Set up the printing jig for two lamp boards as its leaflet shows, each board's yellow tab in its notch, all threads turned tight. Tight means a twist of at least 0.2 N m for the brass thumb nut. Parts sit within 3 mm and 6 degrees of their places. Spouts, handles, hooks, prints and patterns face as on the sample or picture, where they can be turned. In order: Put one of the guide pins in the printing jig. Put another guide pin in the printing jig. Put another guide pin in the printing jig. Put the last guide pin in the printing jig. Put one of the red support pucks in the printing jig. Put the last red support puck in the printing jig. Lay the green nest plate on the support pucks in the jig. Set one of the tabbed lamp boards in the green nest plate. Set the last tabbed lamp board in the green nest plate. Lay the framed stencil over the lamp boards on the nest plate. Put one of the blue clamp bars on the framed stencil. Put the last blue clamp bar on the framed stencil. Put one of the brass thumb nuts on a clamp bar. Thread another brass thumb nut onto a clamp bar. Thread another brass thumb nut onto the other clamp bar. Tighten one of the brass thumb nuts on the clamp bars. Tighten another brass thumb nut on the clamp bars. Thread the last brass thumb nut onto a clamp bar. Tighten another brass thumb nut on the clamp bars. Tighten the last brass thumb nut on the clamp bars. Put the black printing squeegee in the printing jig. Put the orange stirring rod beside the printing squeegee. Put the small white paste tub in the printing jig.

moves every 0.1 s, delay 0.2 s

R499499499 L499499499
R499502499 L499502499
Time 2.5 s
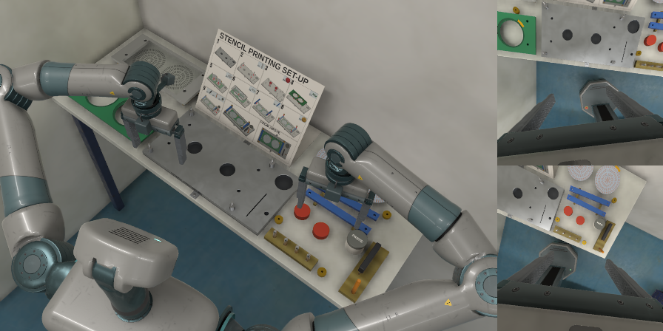C556 R548755386500600500592500461128e603702323 L441766438500600500592500462128e358712443

R499509499e500510502 L499509499e501510501
R499517499e500518502 L499517499e501518501
R500521499e500524501 L500521499e501524500
R500518499e499521501 L500518499e501521500
R500511499 L500511499
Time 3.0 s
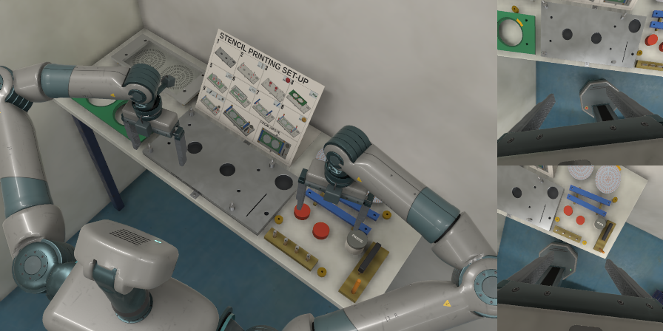C556 R548759386500600500592500461128e603707324 L441769438500600500592500461128e358716443

hold
hold
hold
R499500499 L499500499 B501503499
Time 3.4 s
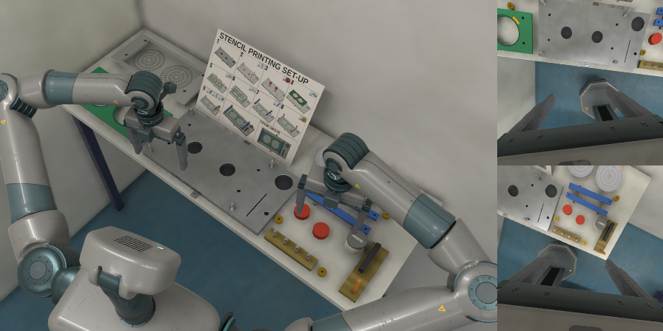C556 R548763386500600500592500461128e603710323 L441773438500600500592500461128e358719443

B505511498
B511523496
B516534493
B521544491
